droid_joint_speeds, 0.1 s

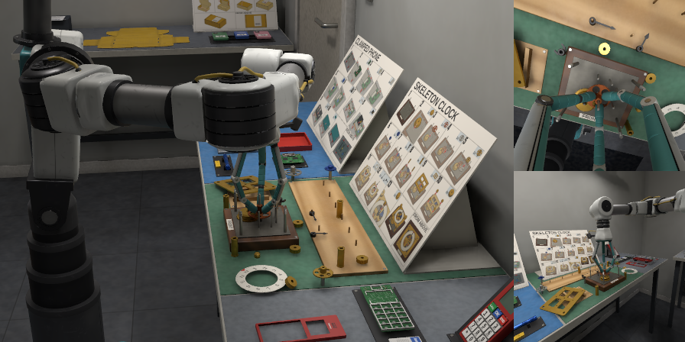R joints 105 48 -99 117 -86 86 -6, 431 -132 62, -1 0 -100, -28 -96 1, 12, tips 0 -14 199, 10 6 200, -10 6 200. Torso joints 260. Camera 178 -1413 683, 17 91 -38, 98 -19 -1

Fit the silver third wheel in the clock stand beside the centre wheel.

[0.00, 0.00, 0.00, 0.00, 0.00, 0.00, 0.00, 0.86, 0.000, -0.012, -0.003, 0.023, 0.017, -0.001, -0.017, 0.013, -0.002, 0.000]
